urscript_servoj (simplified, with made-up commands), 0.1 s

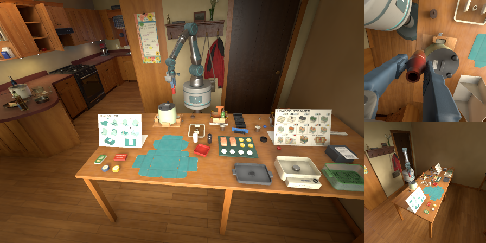R joints 40 3 135 -1 41 58, 293 -224 1143, 0 -2 -100, 99 -12 0, 40. Torso joints 318. Base. Camera 1815 210 1730, -82 -19 -55, -19 98 -7
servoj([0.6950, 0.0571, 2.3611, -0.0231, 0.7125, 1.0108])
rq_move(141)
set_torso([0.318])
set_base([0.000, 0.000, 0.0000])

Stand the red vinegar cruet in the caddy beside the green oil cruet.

servoj([0.5254, 0.0167, 2.4401, -0.0058, 0.6746, 0.9654])
rq_move(168)
